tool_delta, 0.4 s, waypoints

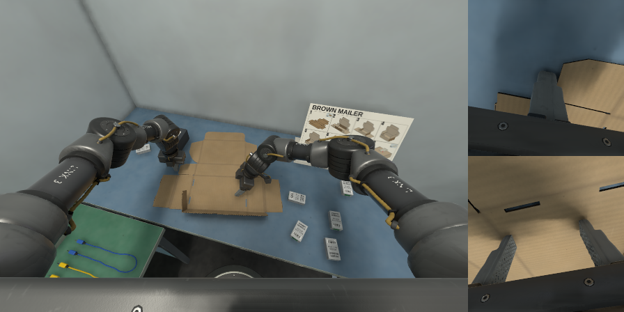R 18 734 402, -38 92 2, -4 0 -100, 79. L -291 739 502, -7 100 1, 100 7 -5, 0. Base. Head 0 52. Camera 751, 0 79 62, 100 0 0

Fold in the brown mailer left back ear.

R505503510499501499501 L501508501500500499500 B500500500
